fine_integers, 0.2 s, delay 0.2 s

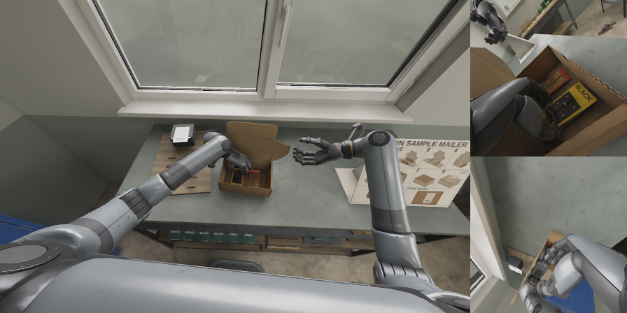R 551 -208 1091, 27 96 8, -1 8 -100, 44, tips 17 17 123, 26 77 125, 6 77 125, -15 77 121. L 543 27 890, 7 0 -100, 6 100 0, 47, tips 17 -15 124, 26 -78 125, 6 -78 125, -15 -72 121. Base. Head 5 52. Camera 125 6 1544, 61 5 -79, 9 -100 0
55127,-20849,109148,-14820,2223,-1936,4392,1689,1660,12349,2626,7681,12464,560,7725,12454,-1531,7744,12122,54346,2663,88982,871,30736,-23,4670,1677,-1481,12361,2634,-7760,12465,560,-7841,12461,-1485,-7241,12137,0,0,0,885,9070

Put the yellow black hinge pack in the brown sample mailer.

56968,-18321,109458,-13542,6566,2960,4410,1695,1647,12350,2640,7666,12447,560,7687,12449,-1551,7708,12120,54355,2692,88971,884,30720,-13,3196,2000,-3868,11937,2543,-6350,12240,560,-7096,12294,-1503,-7239,12140,-2,0,-1,891,9066
